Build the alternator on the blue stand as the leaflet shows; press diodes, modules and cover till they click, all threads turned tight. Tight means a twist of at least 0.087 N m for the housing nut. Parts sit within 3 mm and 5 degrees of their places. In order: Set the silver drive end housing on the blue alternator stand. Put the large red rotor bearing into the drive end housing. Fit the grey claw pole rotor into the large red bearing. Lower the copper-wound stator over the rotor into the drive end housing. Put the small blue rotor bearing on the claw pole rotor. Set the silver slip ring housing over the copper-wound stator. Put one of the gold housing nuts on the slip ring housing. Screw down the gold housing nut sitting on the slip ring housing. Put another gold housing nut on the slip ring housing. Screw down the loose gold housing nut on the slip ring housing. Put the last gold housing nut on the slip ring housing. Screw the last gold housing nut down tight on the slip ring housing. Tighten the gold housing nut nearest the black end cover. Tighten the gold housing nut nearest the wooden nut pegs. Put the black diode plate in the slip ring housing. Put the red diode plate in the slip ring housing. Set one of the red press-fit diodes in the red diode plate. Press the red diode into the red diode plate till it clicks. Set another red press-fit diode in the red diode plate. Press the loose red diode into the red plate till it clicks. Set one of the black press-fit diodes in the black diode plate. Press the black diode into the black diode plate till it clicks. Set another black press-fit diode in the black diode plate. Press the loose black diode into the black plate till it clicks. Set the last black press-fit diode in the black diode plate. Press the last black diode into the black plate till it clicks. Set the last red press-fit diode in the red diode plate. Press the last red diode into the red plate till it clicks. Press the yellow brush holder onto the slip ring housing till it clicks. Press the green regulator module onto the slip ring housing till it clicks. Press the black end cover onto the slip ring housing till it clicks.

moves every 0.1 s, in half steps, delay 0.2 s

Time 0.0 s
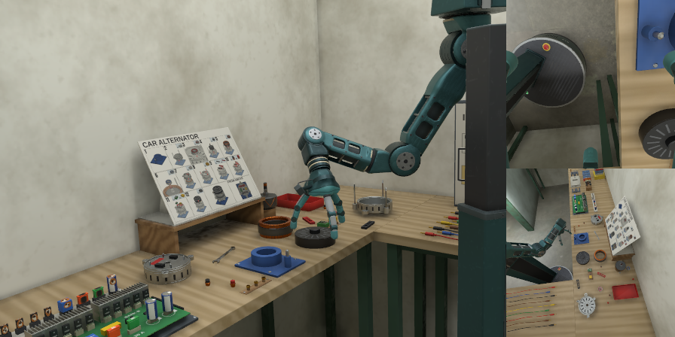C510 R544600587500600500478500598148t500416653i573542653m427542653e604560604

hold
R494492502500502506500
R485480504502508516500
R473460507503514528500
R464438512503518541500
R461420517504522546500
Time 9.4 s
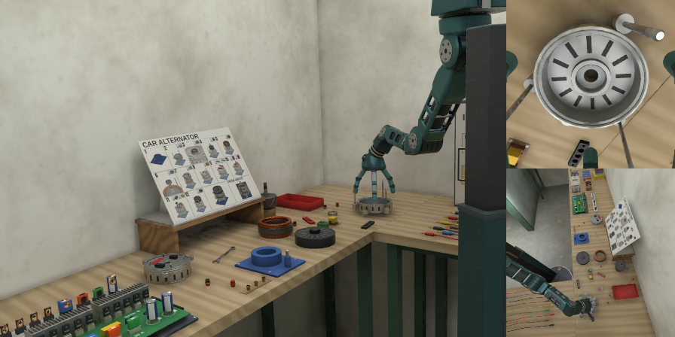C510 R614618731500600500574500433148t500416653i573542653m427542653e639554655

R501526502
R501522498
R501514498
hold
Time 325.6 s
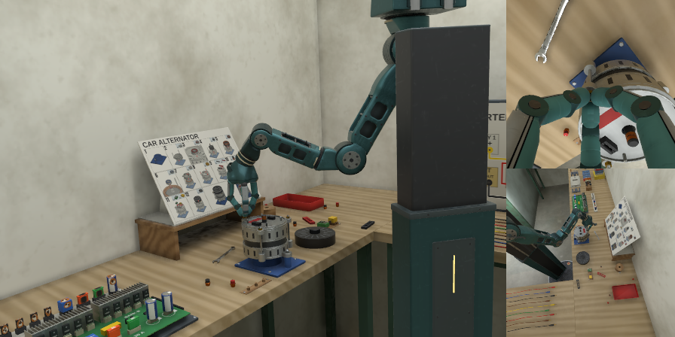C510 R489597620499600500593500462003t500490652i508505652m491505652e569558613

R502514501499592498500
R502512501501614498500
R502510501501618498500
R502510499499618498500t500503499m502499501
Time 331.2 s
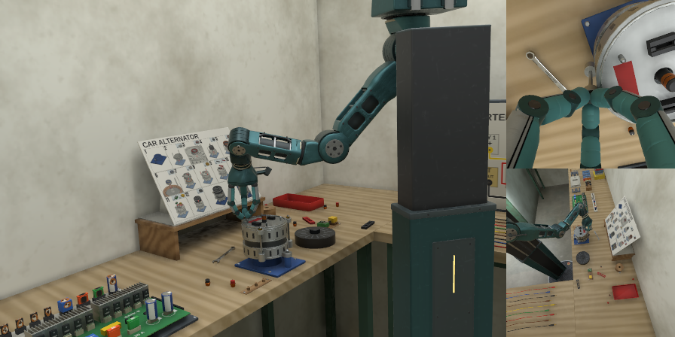C510 R489597620500600500505500400005t500490653i509505652m489506654e555549608

R502492501500384500500i500500501m502499499
R504498501500384500500t500499500i499500499m502499498
R502504501501392502500
R499514502501432502500
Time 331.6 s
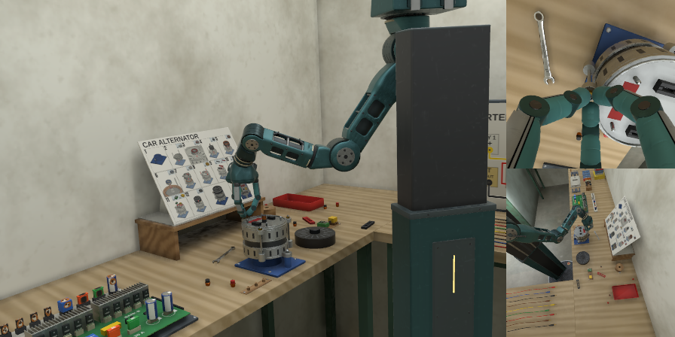C510 R489596620501600500577499436004t500491653i509505653m491505653e565556611

R499520502501484502500
R500518500500544500500
R502514501499592498500
R502512501499614498500t500501500m500500501
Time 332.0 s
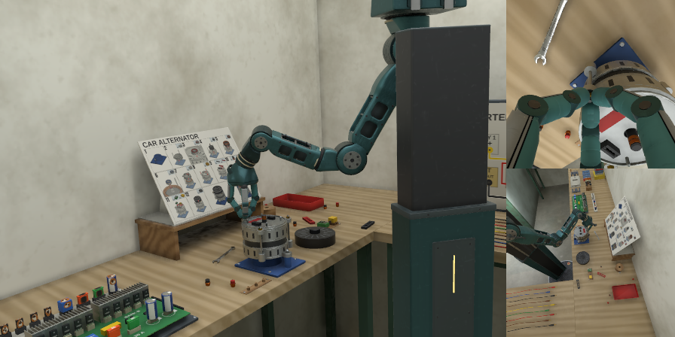C510 R489598620499600500586501449005t500489653i509505652m491505652e568558612

R501512502499620498500
R500510500501620498500
R502506501501604498500t500502499i501501501
R501496502501522498500i502501502
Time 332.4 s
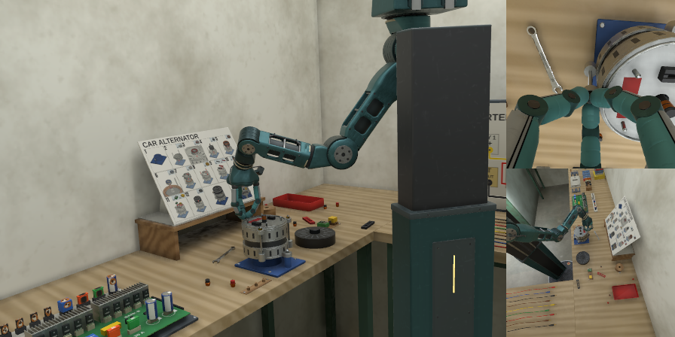C510 R489598620499600499519499402004t500489653i507504651m490506653e557551608

R501488502501436498500m502499500
R502488501502394499500i501501502
R504492501502386499500i499500500
R504498501502384499500t500499500
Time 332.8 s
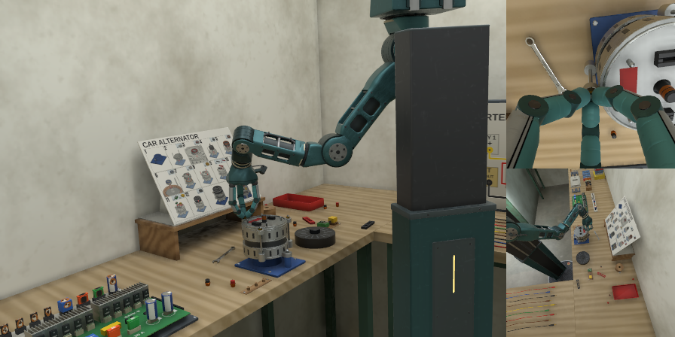C510 R488596620500600499543499410004t500491652i509505653m491505653e561553609

R501502502501392502500m499500500
R499512502501432502500
R499522502500484500500
R502520501499544498500
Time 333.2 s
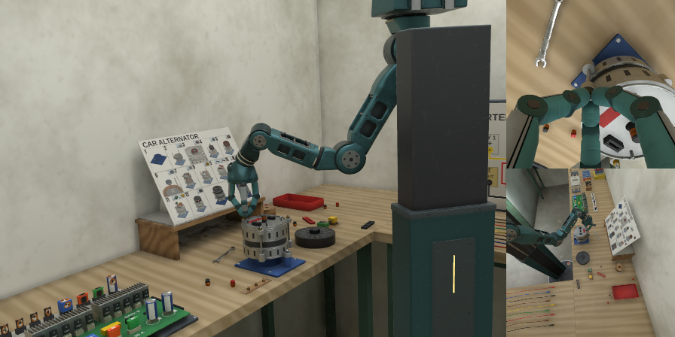C510 R489597620500600500592500461004t500490652i509505653m491505653e568558613

R504512501499592498500
R502512501499614498500
R501512502501620498500t500502500
R500510500501620498500
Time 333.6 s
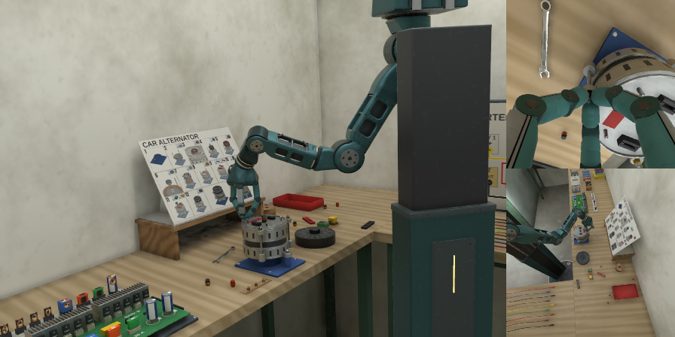C510 R489598620499600499559500419005t500489652i508505653m490506652e563555610

R500506500501604498500t500502500i502501500m502499500
R500496500501522498500
R501488502502436499500i503502501
R502488501502394499500
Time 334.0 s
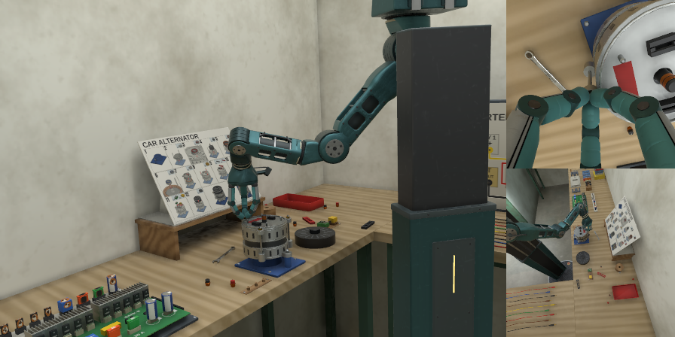C510 R489597620500600499505499400004t500490653i508505652m491505653e555549608

R504492501502386499500i500500501
R504498501501384502500t500499500
R502500501501392502500
R499502502501432502500
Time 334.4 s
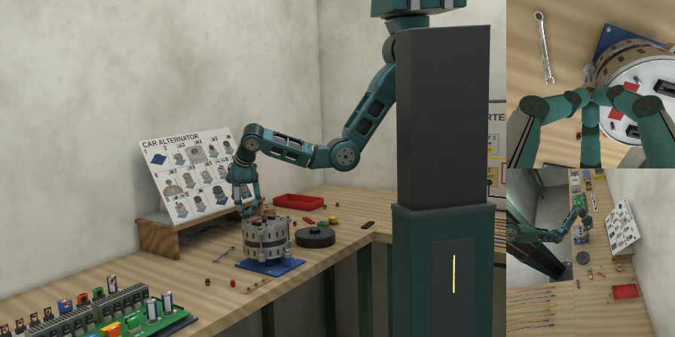C510 R489596620500600499577499436004t500491652i509505653m492505653e566556611

Rm499500500
hold
hold
hold
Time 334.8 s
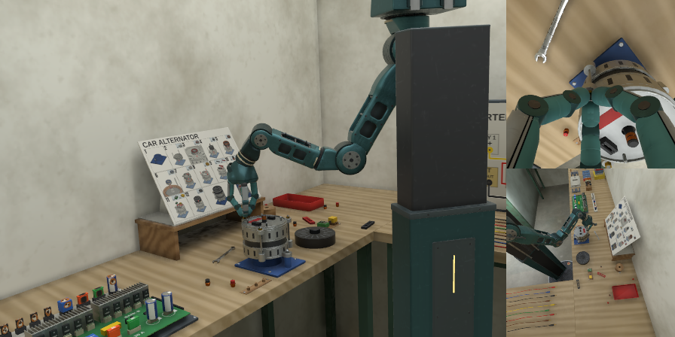C510 R489596620500600500593500462004t500490653i509505653m492505653e568558613

hold
R500512500
R500522500500508500500
R502518499499548498500
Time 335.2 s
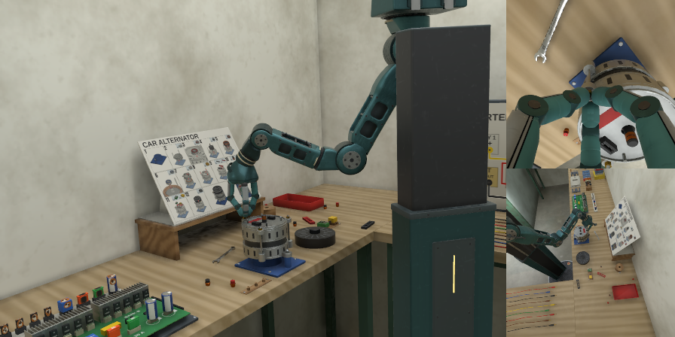C510 R489597620500600500592500462004t500490653i509505653m491505653e569558613

R504512501501592498500
R502512499501612498500t500501500
R500512500501618498500t500502499
R500510500499618498500i501500500
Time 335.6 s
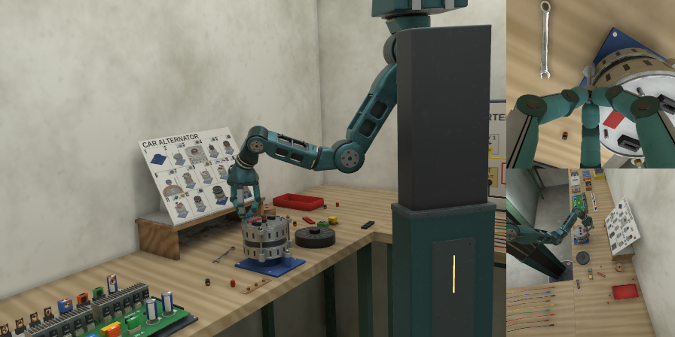C510 R489598620499600500558500419005t500489653i508505652m490506652e563555610

R500506500501602498500m502499500
R500496500501522498500t500501500
R500488500501436498500i502501501
R502488501500394500500i502501501m502499500
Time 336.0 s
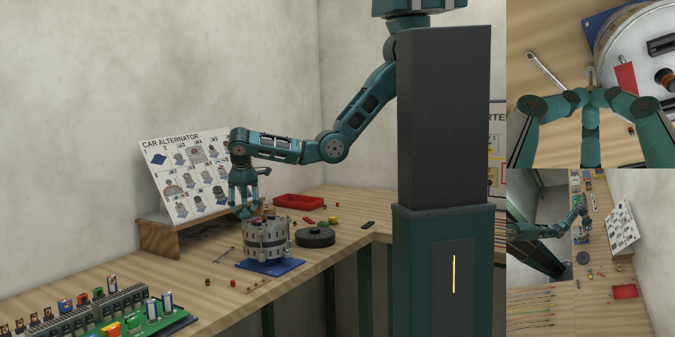C510 R489597620500600499505499400004t500490652i508505652m490506653e555549608

R505492503501384502500i501500500
R504498501501384502500
R500502500500392500500
R498512501500432500500m499500500
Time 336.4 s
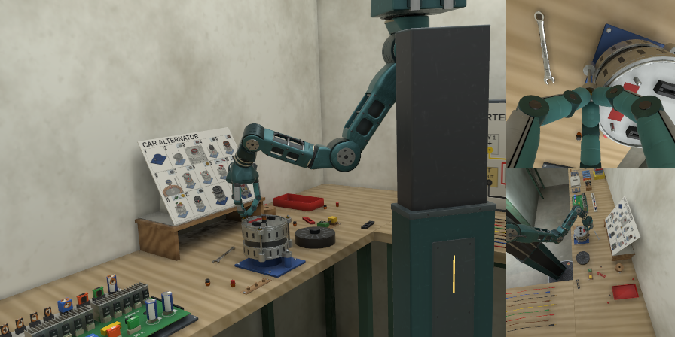C510 R489596620500600500577500436003t500490652i509505652m492505653e566557611

R499522502501484502500
R501518502500544500500
R504512501499592498500
R504512501499614498500i499500500
